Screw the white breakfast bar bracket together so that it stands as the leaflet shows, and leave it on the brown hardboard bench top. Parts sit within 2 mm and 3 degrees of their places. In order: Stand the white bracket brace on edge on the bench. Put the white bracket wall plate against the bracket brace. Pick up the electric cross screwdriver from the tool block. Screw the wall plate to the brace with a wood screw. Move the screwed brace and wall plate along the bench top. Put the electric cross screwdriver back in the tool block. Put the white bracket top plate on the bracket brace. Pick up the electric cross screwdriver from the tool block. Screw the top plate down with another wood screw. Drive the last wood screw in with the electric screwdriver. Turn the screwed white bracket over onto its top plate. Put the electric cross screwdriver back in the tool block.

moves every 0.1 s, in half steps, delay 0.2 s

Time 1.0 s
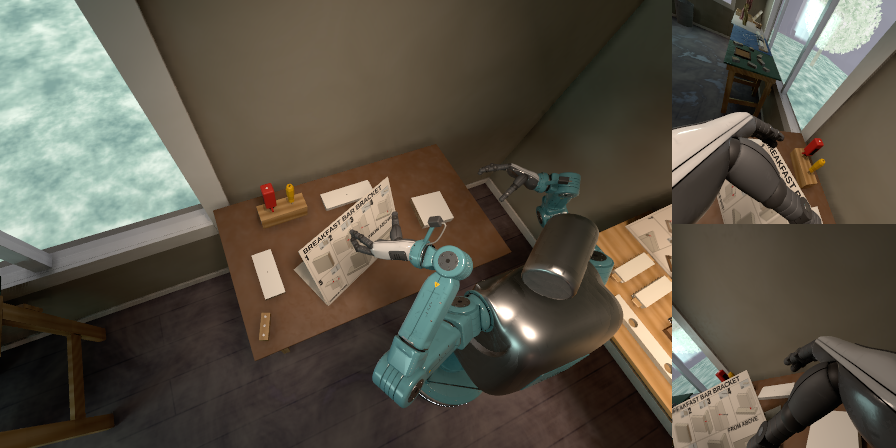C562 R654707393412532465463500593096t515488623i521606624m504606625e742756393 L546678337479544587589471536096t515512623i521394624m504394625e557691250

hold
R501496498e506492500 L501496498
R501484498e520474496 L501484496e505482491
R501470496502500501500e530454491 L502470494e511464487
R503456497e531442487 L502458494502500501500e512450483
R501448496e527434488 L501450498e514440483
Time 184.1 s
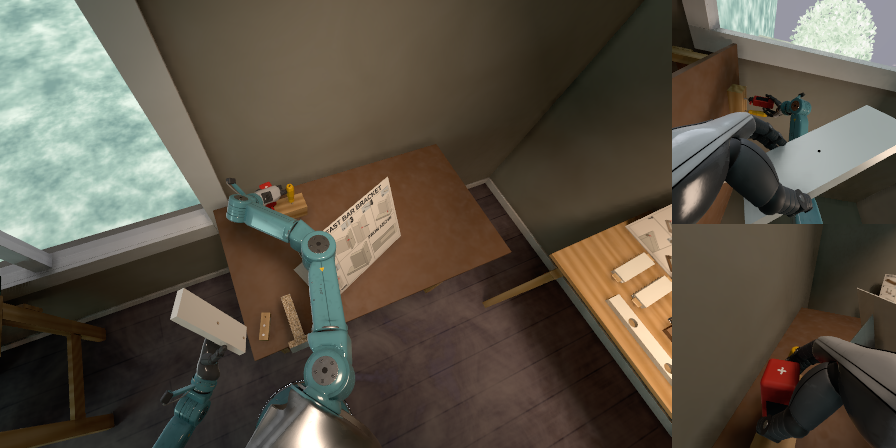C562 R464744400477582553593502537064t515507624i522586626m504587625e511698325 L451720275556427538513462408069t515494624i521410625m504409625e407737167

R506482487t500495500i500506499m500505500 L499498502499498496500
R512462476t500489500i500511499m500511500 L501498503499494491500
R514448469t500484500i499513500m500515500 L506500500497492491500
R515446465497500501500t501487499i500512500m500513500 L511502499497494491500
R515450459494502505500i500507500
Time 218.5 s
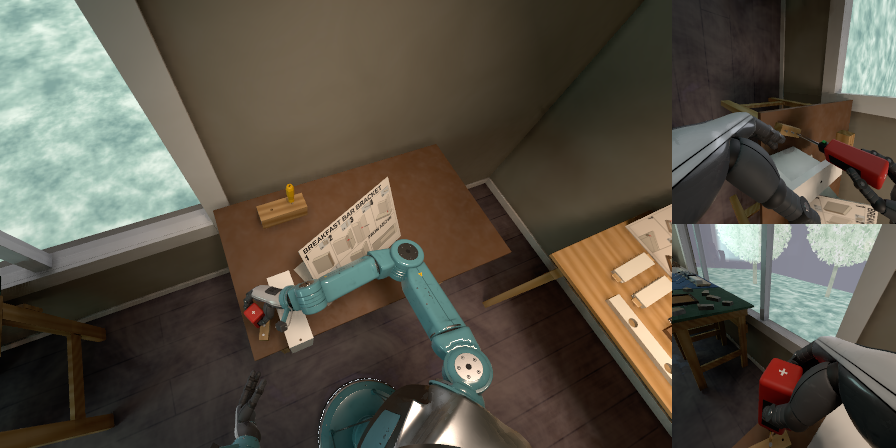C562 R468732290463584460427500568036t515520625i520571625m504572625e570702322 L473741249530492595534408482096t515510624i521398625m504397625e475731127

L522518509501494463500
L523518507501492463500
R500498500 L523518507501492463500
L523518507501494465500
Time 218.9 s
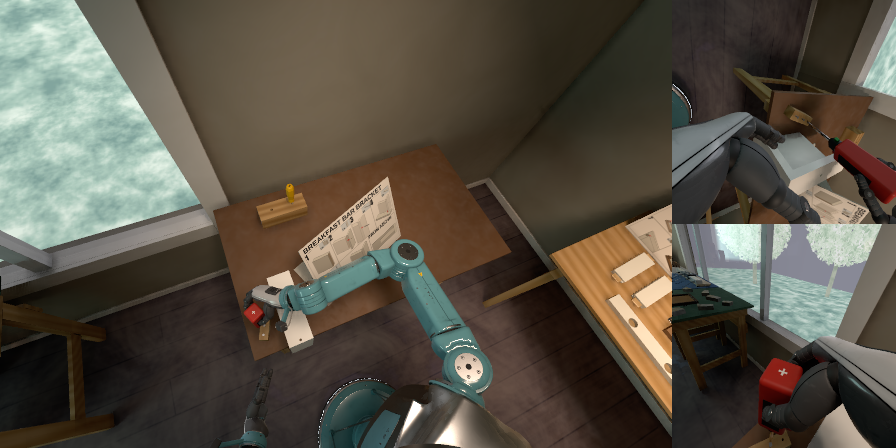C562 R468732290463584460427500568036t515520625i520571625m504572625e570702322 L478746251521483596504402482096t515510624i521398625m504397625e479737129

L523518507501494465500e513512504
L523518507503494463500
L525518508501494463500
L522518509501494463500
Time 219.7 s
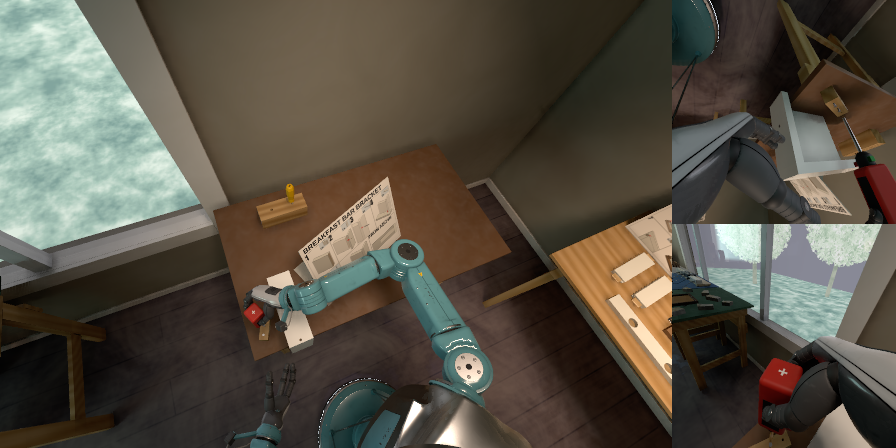C562 R468732290463584460427500568036t515520625i520571625m504572625e570702322 L487753254500476597454414479096t515510624i521398625m504397625e487744131

L523516507501494463500
L522516509501494463500
L522516509503492463500
L525516508501492463500
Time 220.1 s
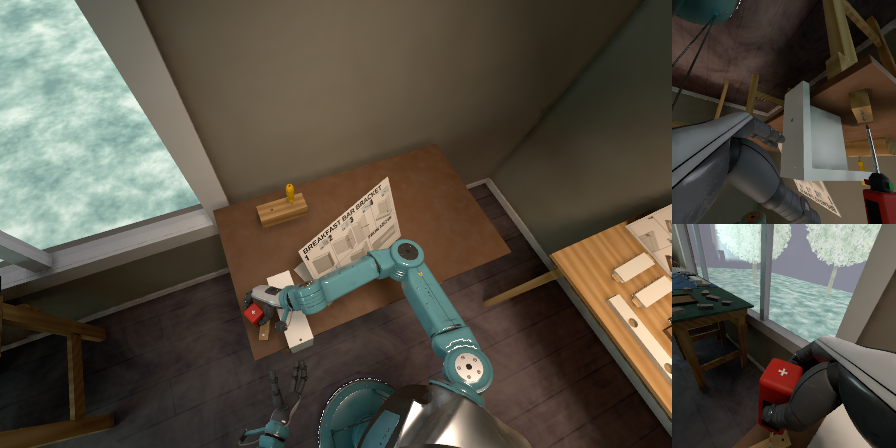C562 R468732290463584460427500568036t515520625i520571625m504572625e570702322 L491756256491477597436427476096t515510624i521398625m504397625e491747132

L523516507501494463500
L522516509501494463500
Rt505533489 L522518509501494465500
L523516507503494465500
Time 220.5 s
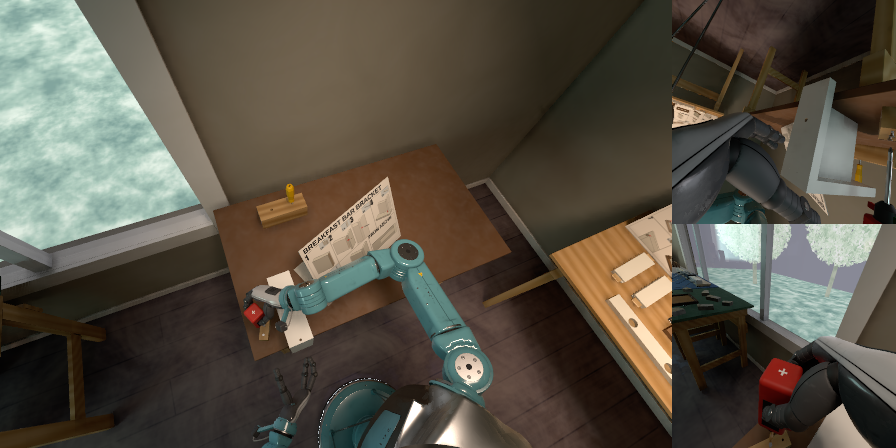C562 R467732290463584460427500568036t515520625i520571625m504572625e570702322 L496760258478481596418450471096t515510624i521398625m504397625e498752134

L523516507501494463500
L525516508501494463500
L522514509501494463500
L520514509501494465500
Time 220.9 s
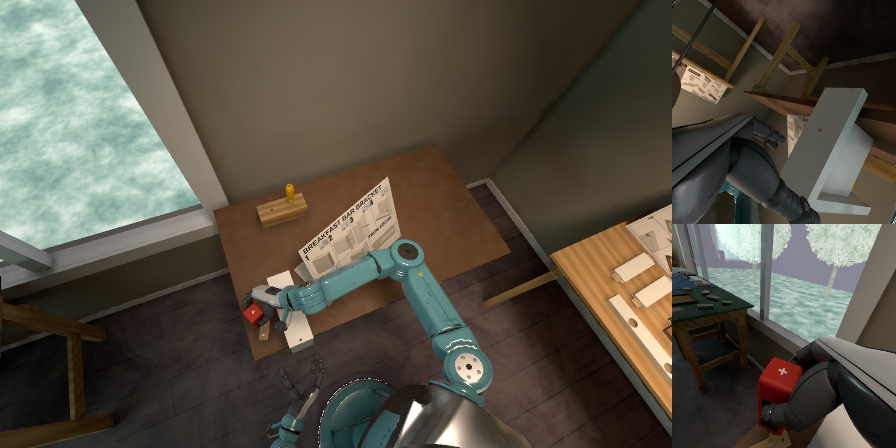C562 R467732290463584460427500568036t516520625i520571625m504571625e570702322 L501764259470487594409474467096t515510624i521398625m504397625e506755136

L520514509502494467500
L517512505502494473500
L513508504502496482500
L508504502499498489500
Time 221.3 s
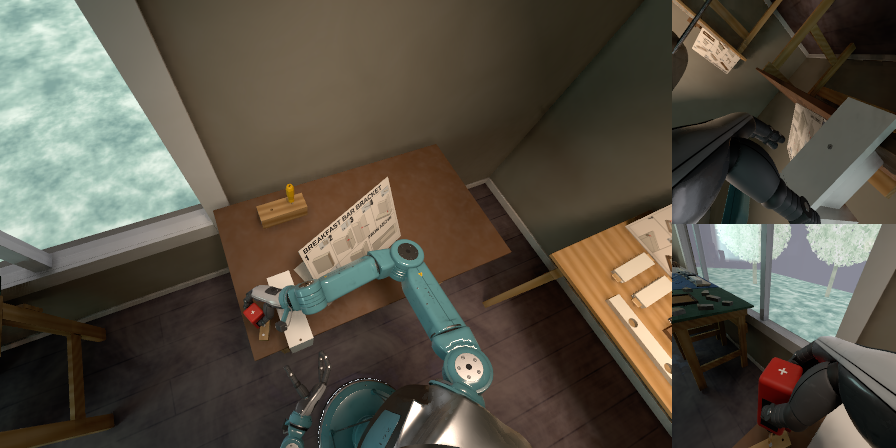C562 R467732290463584460427500568036t516520625i520571625m504571625e570702322 L504767261464494593407494464096t515510624i521398625m504397625e512758138

Rt502533489 L502502501499500496500
hold
hold
hold
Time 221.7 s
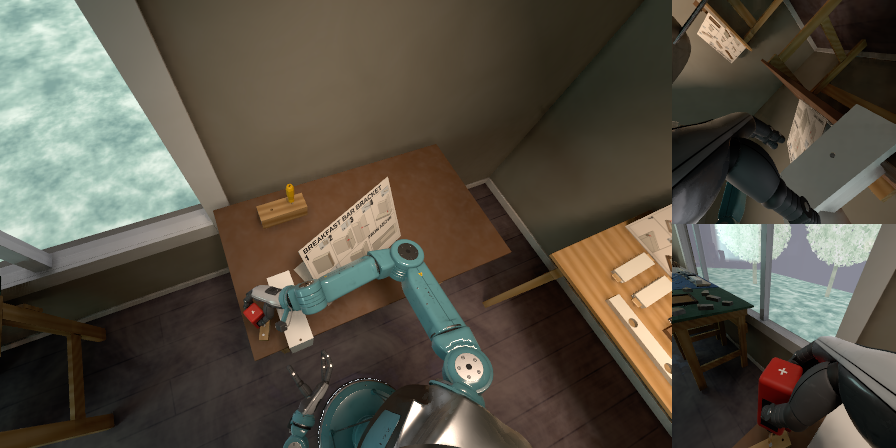C562 R467732290463584460427500568036t516520625i520571625m504571625e570702322 L505768261462496593407501462096t515510624i521398625m504397625e515758138

R501506504
R502514507
R502514507
R501508503
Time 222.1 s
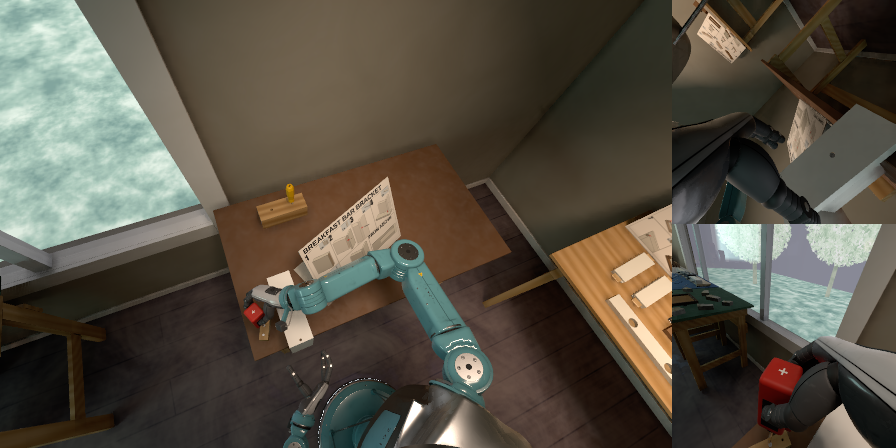C562 R468733290463584460427500568036t516520625i520571625m504571625e570702322 L505768261462496593407500462096t515510624i521398625m504397625e515758138

R500506500
R500506500
R502506501
R502506501
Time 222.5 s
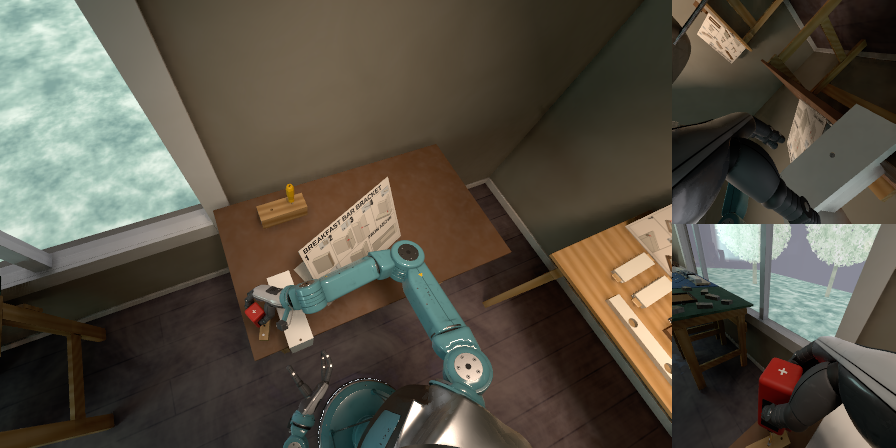C562 R468735291463584460427500568036t516520625i520571625m504571625e571704322 L505768261462496593407500462096t515510624i521398625m504397625e515758138

hold
hold
hold
R500480500
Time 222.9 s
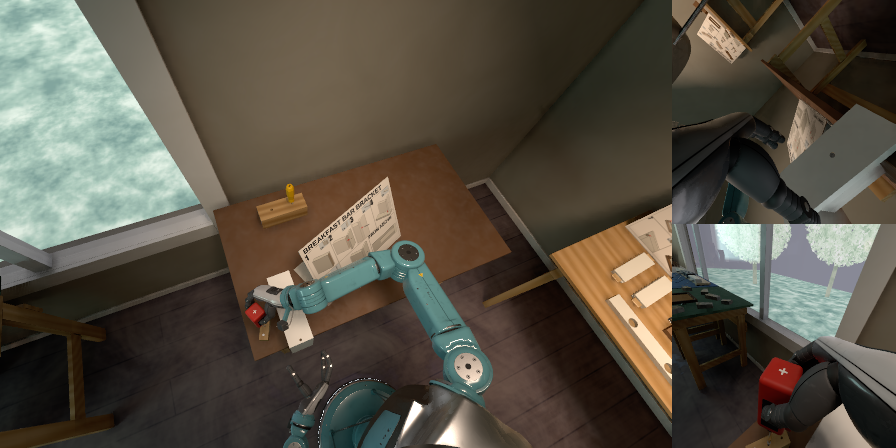C562 R468735291463584460427500568036t516520625i520571625m504571625e571704322 L505768261462496593407500462096t515510624i521398625m504397625e515758138

R500456500
R498432499
R501426498
R504422499500496500500
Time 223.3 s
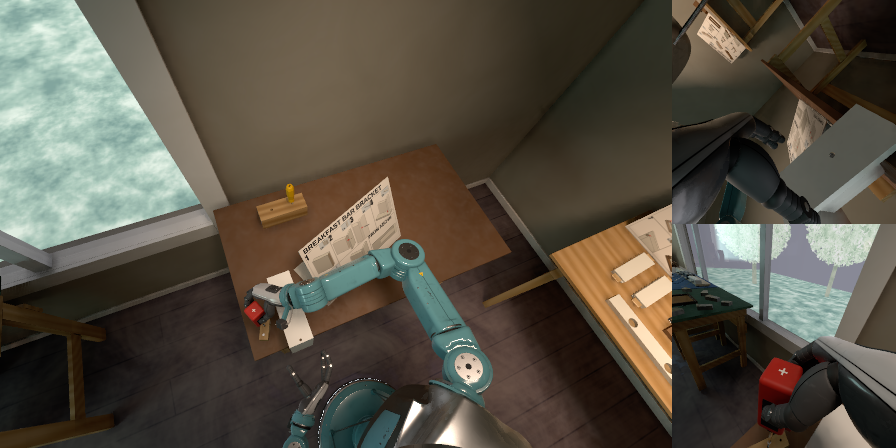C562 R468730291463584460427500568036t516520624i520571625m504571625e571702322 L505768261462496593407500462096t515510624i521398625m504397625e515758138

R508420502497492501500
R520410509494482505500e519458512
R534400511494470506500
R542394513492464506500
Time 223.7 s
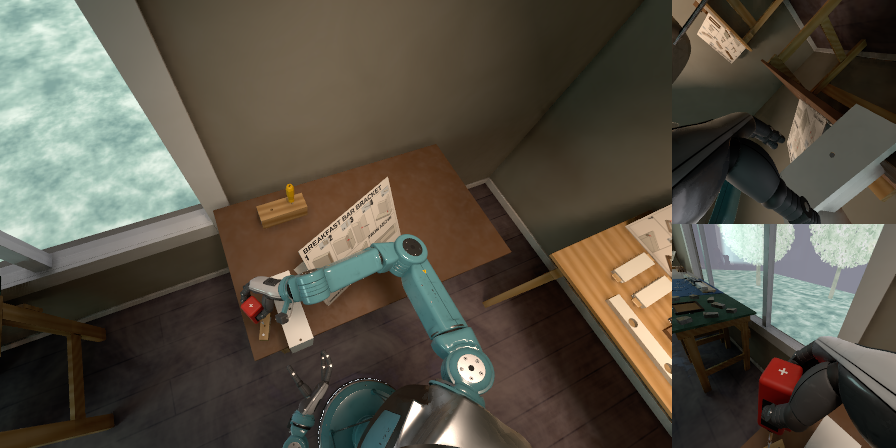C562 R470711291465583456423501563036t516520624i520571625m504571625e571694324 L505768261462496593407500462096t515510624i521398625m504397625e515759138

R548400515494464505500
R561424526502466501500
R571456533510470495500
R558492529512478495500
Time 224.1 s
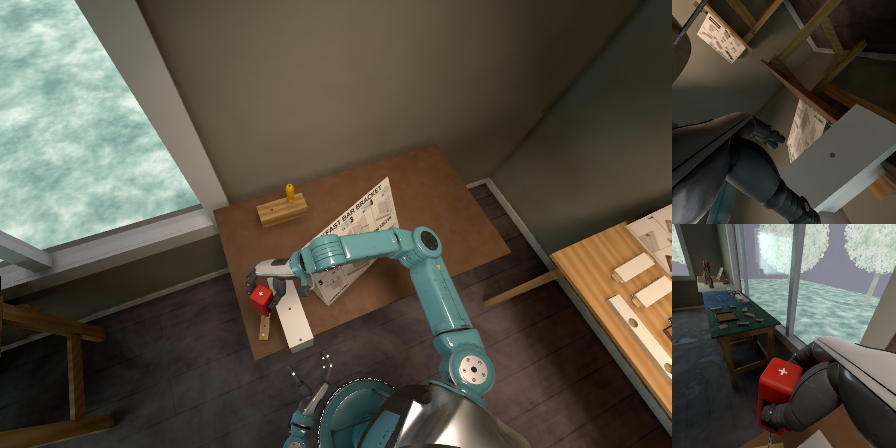C562 R479693294473580447411500545036t516520624i520571625m504571625e577688326 L505768261462496593407500462096t515510624i521398625m504397625e515759138

R536516518508488496500
R515520507503496497500t501533490i500478494
hold
hold
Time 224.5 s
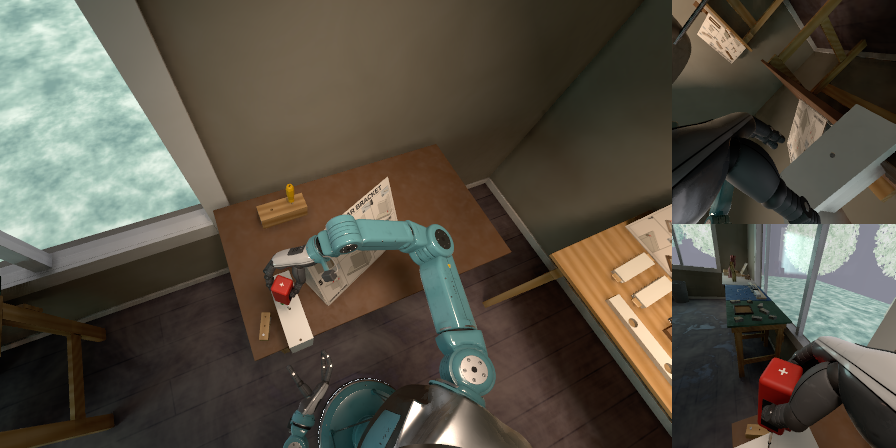C562 R490693299483584449405500532036t515520625i521571625m504571625e585687327 L505768261462496593407500462096t515510624i521398625m504397625e515759138

hold
R499504502499500497500t504534489 L495498517t500495501i500501500m500503500
R499510502497500497500 L487498536i500503500m500505500
R499514502 L482498545i500502500
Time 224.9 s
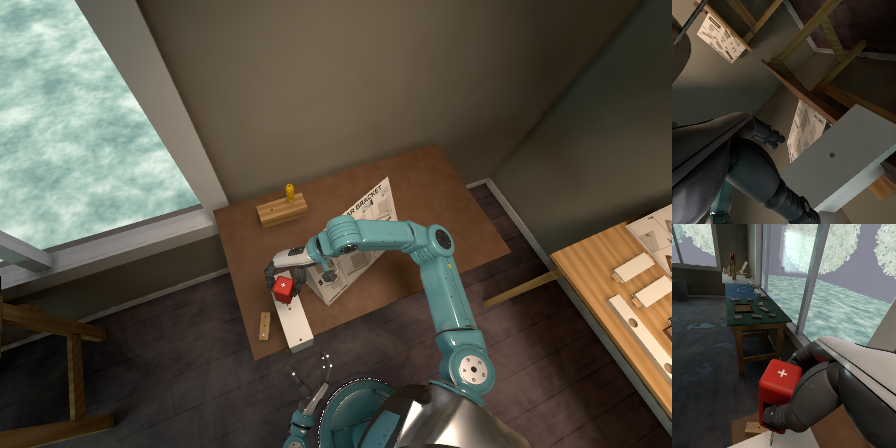C562 R490693299483584449405501532036t513520625i521570625m504571625e585687327 L505768262462496593407500462096t515509624i521399626m504397625e514759139

R501510503499500497500 L482498545i500499499
R502504501 L485498539
R500500500500500500500t506534489 L488498532
L492498518t500498500i500493498m500501500
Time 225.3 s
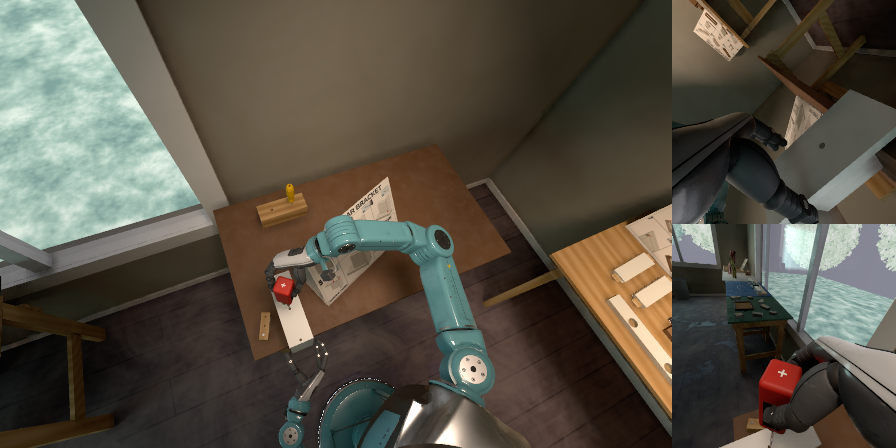C562 R490696299485584448405503532036t513520625i521570625m504571625e585688327 L501767272463496593407500463087t515505625i521405627m504401625e512759149

Lt500486502i500501500m500505500
Lt500483502i500504501m500506500
Lt500487501i500503501
Lt500508498i501495498m500496500
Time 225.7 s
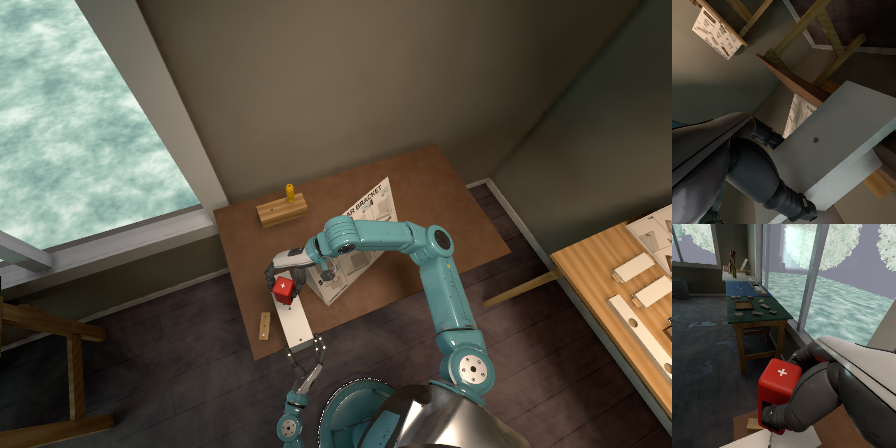C562 R490696299484584448405503532036t515520625i521570625m504571625e585688327 L500767274463496593407500462076t515497626i520406628m504406625e511758151

Li501490497m500504500
hold
Lm500505500
Lt500499500m500500499
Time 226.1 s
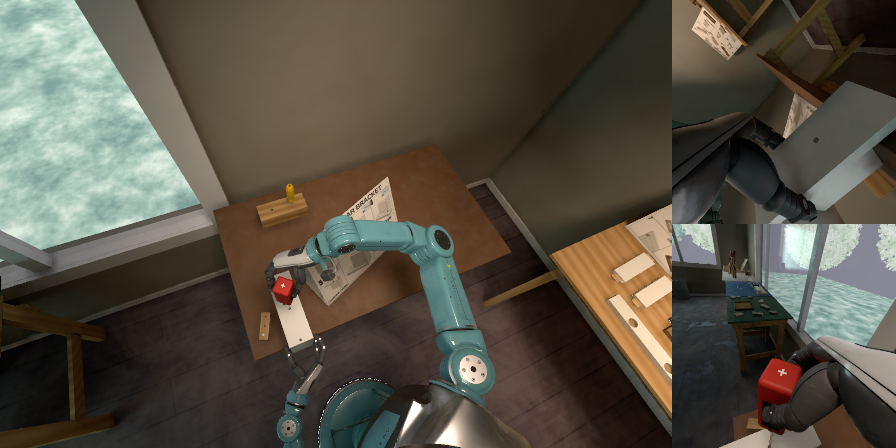C562 R490696299484584448405503532036t515520625i521570625m504571625e585688327 L500767274463496593407500462084t515504624i521401626m504408625e511758151

Lt500481502i500507502m500505500
Lt501463499i499519503m500512499
Lt503452493i499528502m500517498
Lm500517498
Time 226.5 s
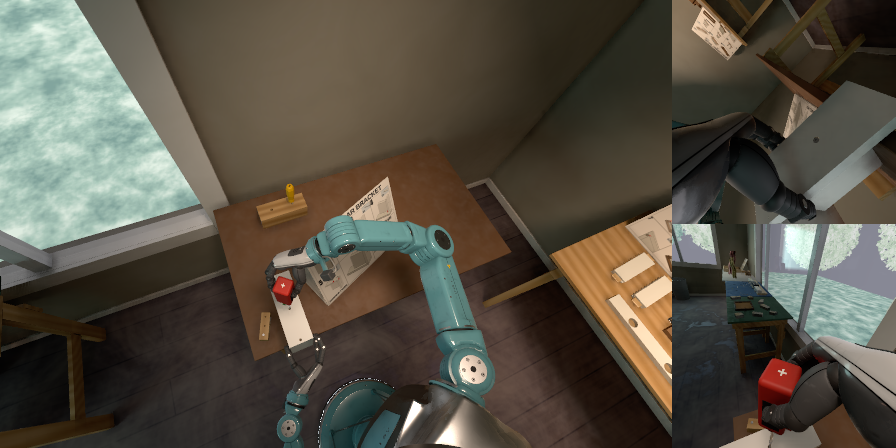C562 R490696299484584448405503532036t515520625i521570625m504571625e585688327 L500767274462496593407500462073t515496625i521407628m504409625e511758151

Lt503456492i499523501m500517498
L498500499m500516497
hold
Li500521500
hold
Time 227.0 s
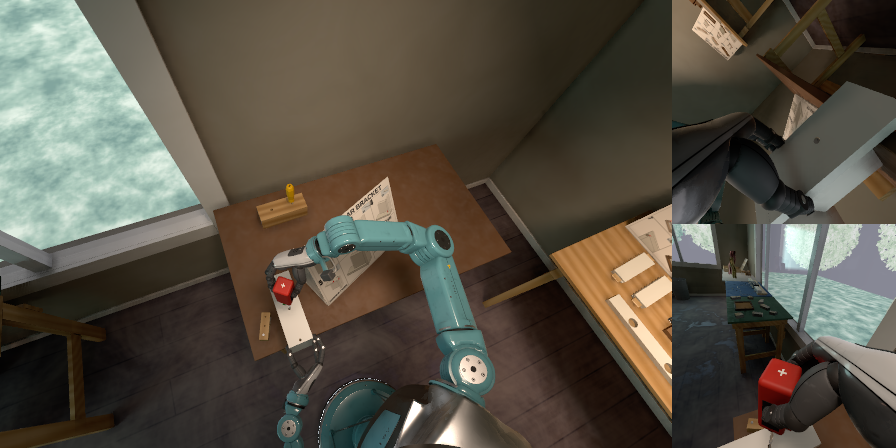C562 R490696299484584448405503532036t515520625i521570625m504571625e585688327 L500767274463496593407500463071t515496625i520409628m504412625e511758151

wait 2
R496500499
R494500498
hold
Rt506534488
hold
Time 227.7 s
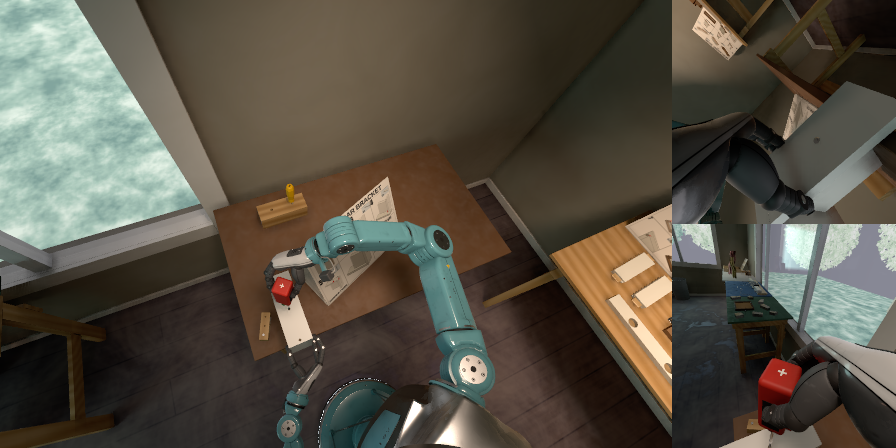C562 R489696299484584448405503532036t515520625i521570625m504571625e584688327 L500767274463496593407500463071t515496625i520409628m504412625e511758151

hold
R498502499 Lt502455491
R498508499t503533489
R500512500
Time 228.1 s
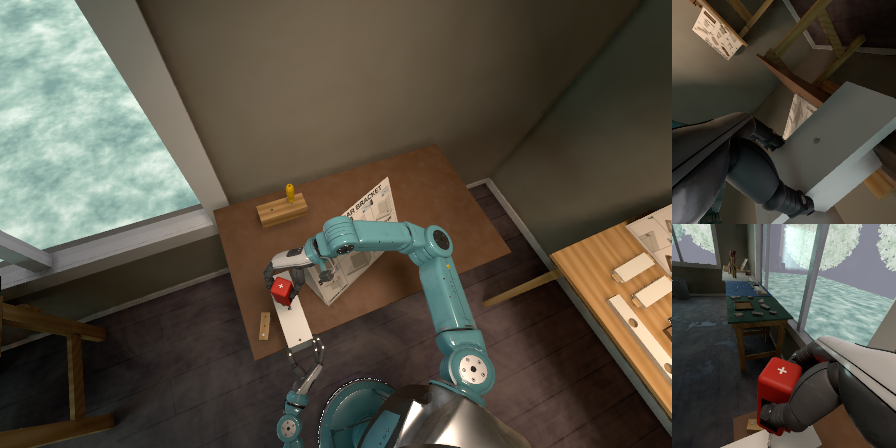C562 R489696299484584448405502532036t517520624i521571626m504571625e584688327 L500767274463496593407500463071t515496625i520409628m504412625e511758151

R500510500
hold
R500508500
Rt501533489i498478493
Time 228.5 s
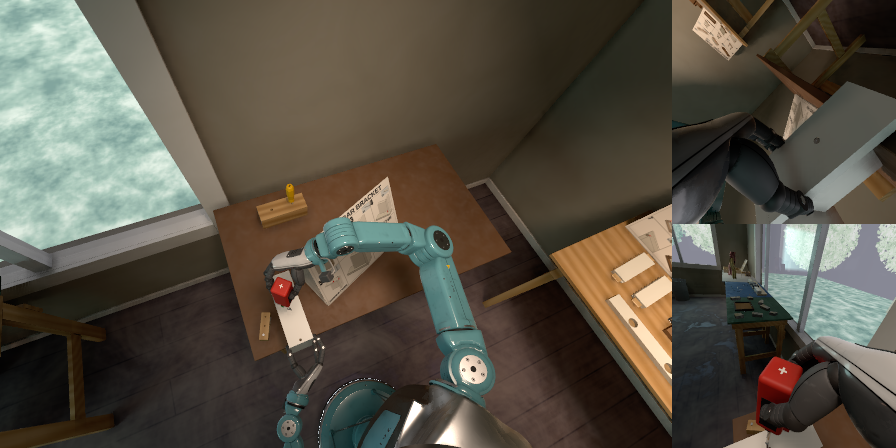C562 R489697299484584448405502532036t518520624i522571626m504571625e585689327 L501767274463496593407500463071t515496625i521409628m504411625e511758151

hold
hold
hold
hold
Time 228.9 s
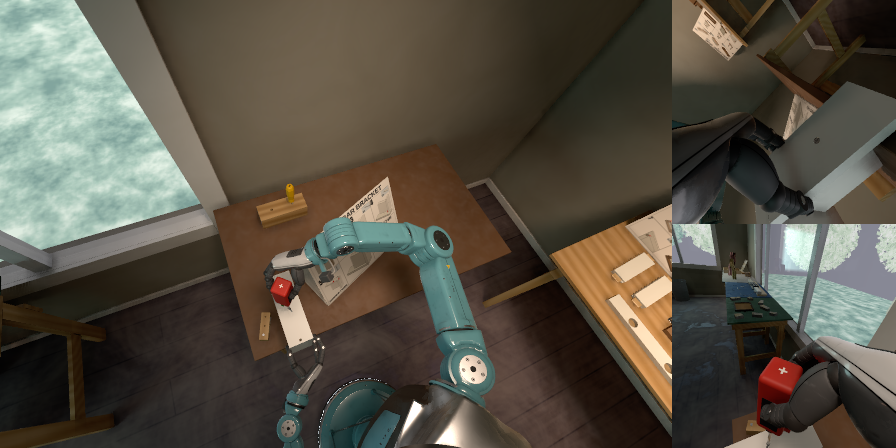C562 R489697299483584448405501532036t517520624i520571626m504571625e585689327 L500767274463496593407500463071t515496625i521409628m504411625e511758151

hold
hold
Rt499533489
hold
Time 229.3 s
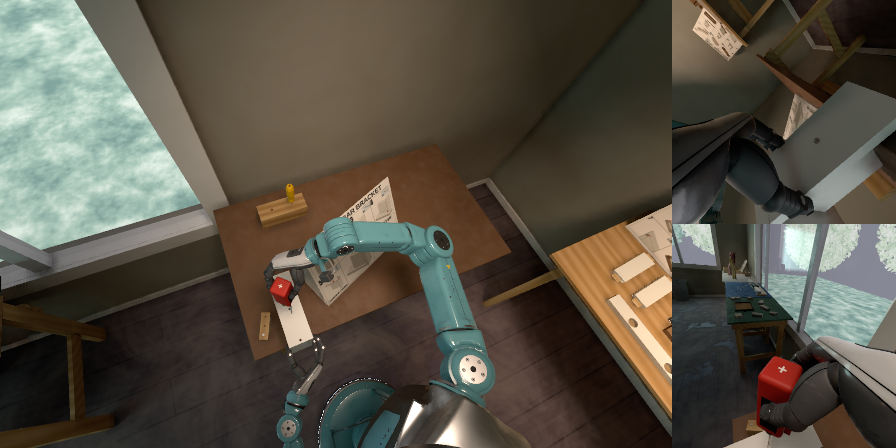C562 R489697299484584448405502532036t518520624i519571625m504570625e585689327 L500767274463496593407500463071t515496625i521409628m504411625e511758151

hold
hold
hold
Rt498533489
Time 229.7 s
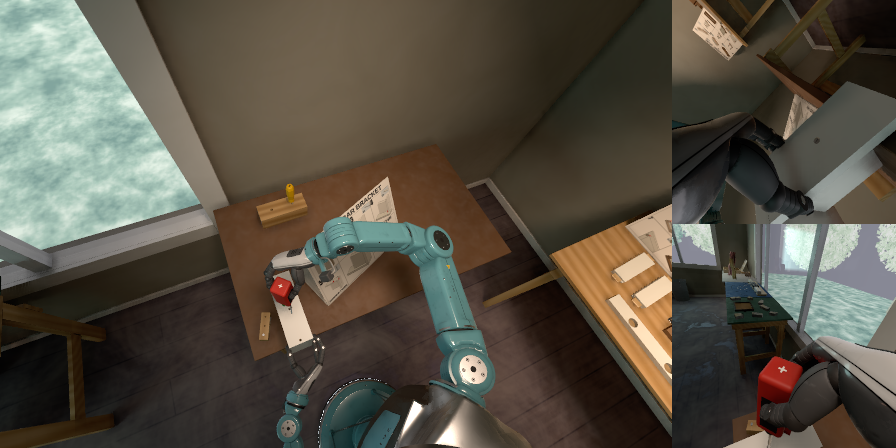C562 R489697299484584448405502532036t518520624i519571625m504570625e585689327 L500767274463496593407500463071t515496625i521409628m504411625e511758151

hold
hold
hold
hold
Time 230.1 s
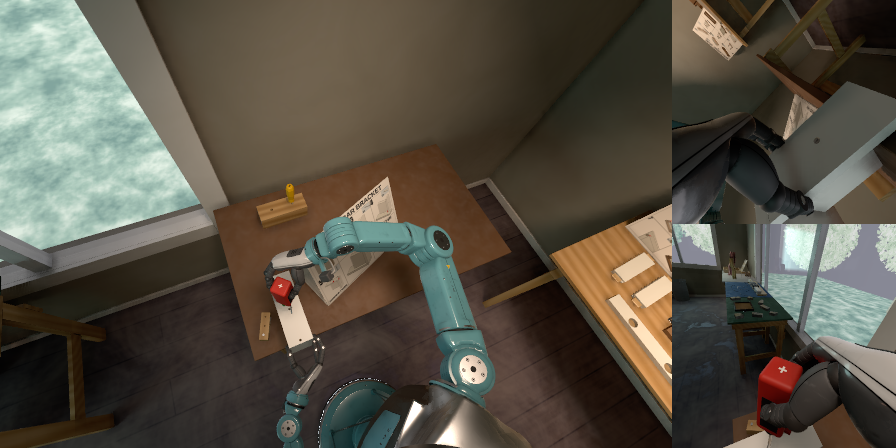C562 R489697299484584448405502532036t517520624i519571625m504570625e585689327 L500767274463496593407500463071t515496625i521409628m504411625e511758151

Rt497533489i501478493
hold
hold
hold
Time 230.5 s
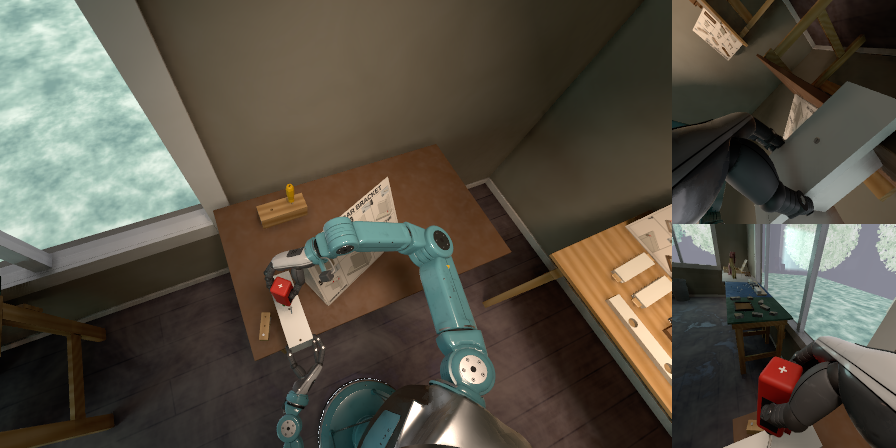C562 R489698299485584448405503532036t514520624i521570626m504571625e584689327 L500767274463496593407500463071t515496625i521409628m504412625e511758151

R501492498t505533490m501486495
R500486500
R500484500
R500486500t507533490
